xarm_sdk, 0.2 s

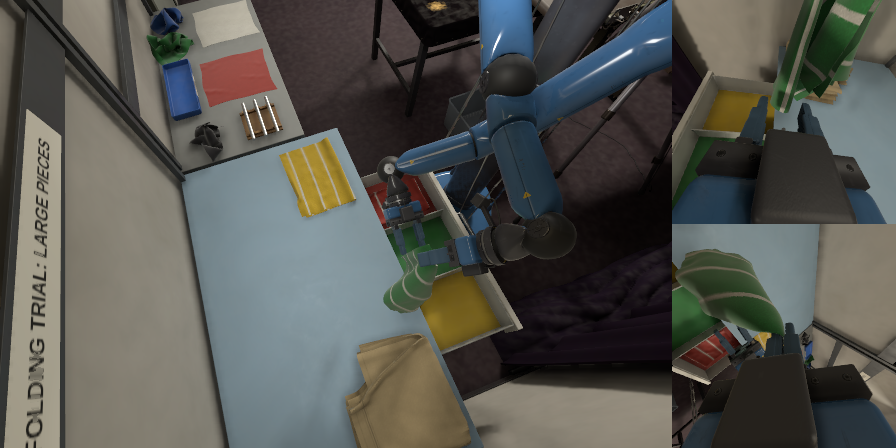R 662 97 1185, 40 -55 -73, 69 -35 64, 6. L 583 45 993, 49 78 -39, 85 -53 0, 45. Base. Camera 923 110 1826, -28 -30 -91, -67 74 -4
right.set_servo_cartesian([662.2, 96.6, 1184.7, 139.1, 13.7, 51.5])
right.set_gripper_position(57)
left.set_servo_cartesian([583.2, 45.5, 993.0, 179.9, -67.0, 58.0])
left.set_gripper_position(405)
base.move(0.0, 0.0, 0.0)

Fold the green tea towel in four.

right.set_servo_cartesian([662.2, 96.6, 1184.9, 139.1, 13.7, 51.5])
right.set_gripper_position(0)
left.set_servo_cartesian([589.5, 56.5, 986.6, 179.9, -67.0, 59.2])
base.move(-0.1, 0.1, 0.0)
